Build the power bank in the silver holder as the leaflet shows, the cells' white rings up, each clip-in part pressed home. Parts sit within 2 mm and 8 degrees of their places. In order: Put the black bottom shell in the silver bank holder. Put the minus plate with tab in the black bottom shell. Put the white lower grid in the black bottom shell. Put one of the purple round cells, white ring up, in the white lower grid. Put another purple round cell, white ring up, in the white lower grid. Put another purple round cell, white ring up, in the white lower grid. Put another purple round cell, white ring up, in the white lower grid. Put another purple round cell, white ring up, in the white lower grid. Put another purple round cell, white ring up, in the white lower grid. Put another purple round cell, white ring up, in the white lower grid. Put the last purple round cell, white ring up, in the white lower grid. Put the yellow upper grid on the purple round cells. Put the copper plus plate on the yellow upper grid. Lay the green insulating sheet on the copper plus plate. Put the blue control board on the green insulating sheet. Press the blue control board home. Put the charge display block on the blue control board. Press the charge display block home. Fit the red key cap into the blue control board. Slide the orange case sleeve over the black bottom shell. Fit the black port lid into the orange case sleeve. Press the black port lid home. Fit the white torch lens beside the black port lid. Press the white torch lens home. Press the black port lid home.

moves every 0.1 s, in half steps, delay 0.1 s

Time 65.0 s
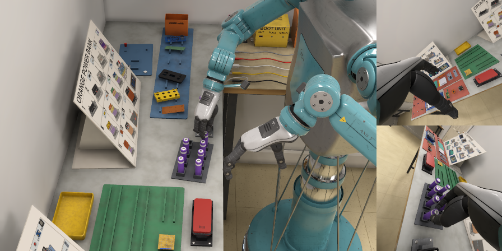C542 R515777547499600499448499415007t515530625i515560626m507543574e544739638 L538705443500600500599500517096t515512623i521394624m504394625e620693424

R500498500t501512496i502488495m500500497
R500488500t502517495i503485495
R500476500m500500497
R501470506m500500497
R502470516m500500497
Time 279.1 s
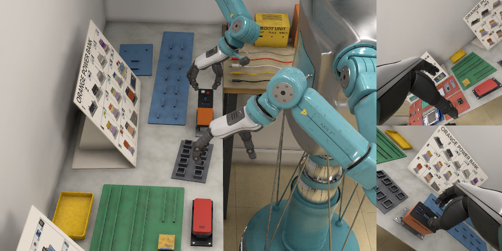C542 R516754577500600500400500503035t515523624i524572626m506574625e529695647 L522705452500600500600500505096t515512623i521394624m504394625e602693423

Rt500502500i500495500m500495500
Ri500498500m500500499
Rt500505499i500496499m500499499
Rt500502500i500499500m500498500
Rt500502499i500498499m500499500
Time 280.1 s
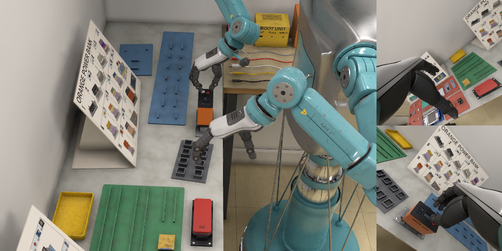C542 R516756577500600500400500503022t515529624i524565626m506567625e529697647 L522705452500600500600500505096t515512623i521394624m504394625e602693423

R500514500
R500514500
R500514500
R500514500
R500514500
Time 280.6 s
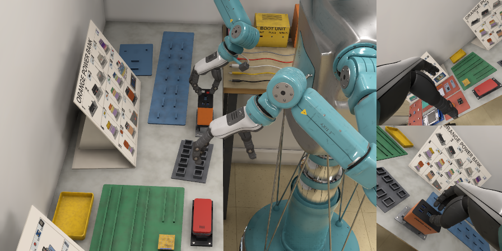C542 R516760577500600500400500503023t515528624i524566625m506566626e529699647 L522705452500600500600500505096t515512623i521394624m504394625e602693423

R500514500
R500512500
R500512500
R500514500e499502496
R500516500e499502496
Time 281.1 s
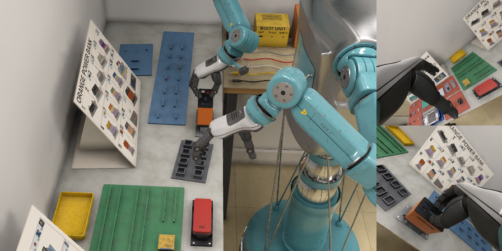C542 R516763576500600500400500503023t515528624i524566625m506566625e530700647 L522705452500600500600500505096t515512623i521394624m504394625e602693423

R500520502
R500524502
R500526502
R500528502
hold
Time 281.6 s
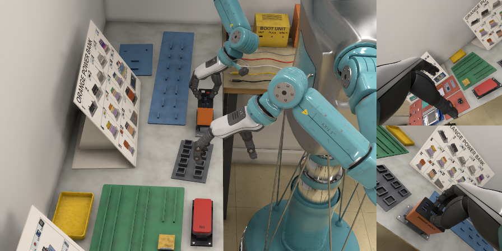C542 R515763576500600499400500503023t514527624i524565625m506565625e530700647 L523705452500600500600500505096t515512623i521394624m504394625e602693423

hold
R501520504t502501501
R501512504
R500504502i500500501
R500498502
R502484502t502501500
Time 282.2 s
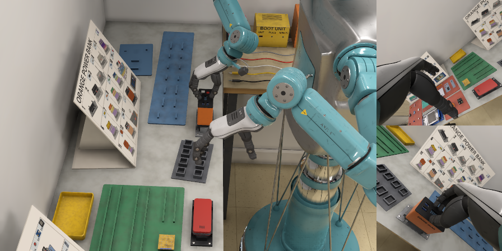C542 R516763576501600500400501503023t515528625i524566626m506566625e530700647 L522705452500600500600500505096t515512623i521394624m504394625e602693423

R504468499t501498500i500502500m500502500
R512458500t500492500i500508500m500507500
R520454499t499487500i500513500m500513500e493472497
R524450500t499483500i500516500m500517500e493468493
R526450498t499486500i500513500m500513500
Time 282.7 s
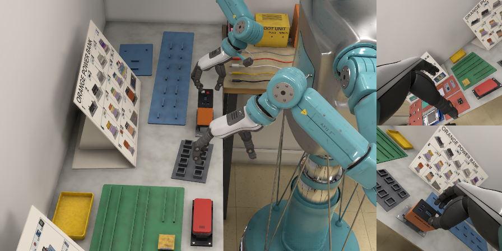C542 R519754577500600500400500503041t516520625i524575626m506575626e529696647 L522705452500600500600500505096t515512623i521394624m504394625e602693423

R524458498i500508499
R518470499
R508486501
hold
hold
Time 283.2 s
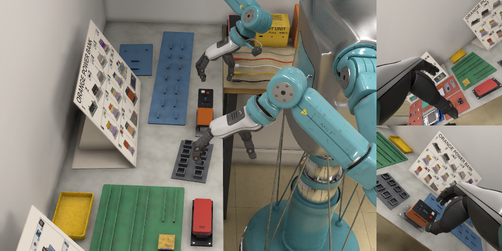C542 R523746576500600500400500503062t515508625i524586625m506585626e528691646 L522705452500600500600500505096t515512623i521394624m504394625e602693423

hold
R500500500
hold
hold
hold
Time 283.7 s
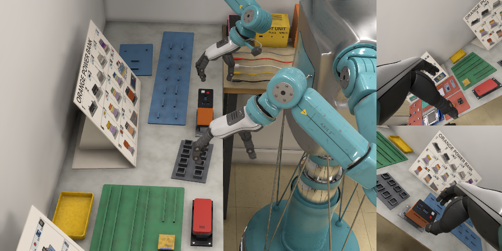C542 R523746576500600500400500503063t515508625i524586625m506585626e528691646 L522705452500600500600500505096t515512623i521394624m504394625e602693423

hold
hold
hold
hold
hold
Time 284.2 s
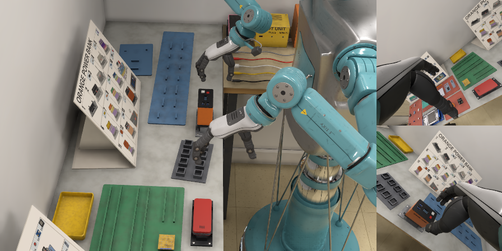C542 R523746576500600500400500503063t515508625i524586625m506585626e528691646 L522705452500600500600500505096t515512623i521394624m504394625e602693423

done
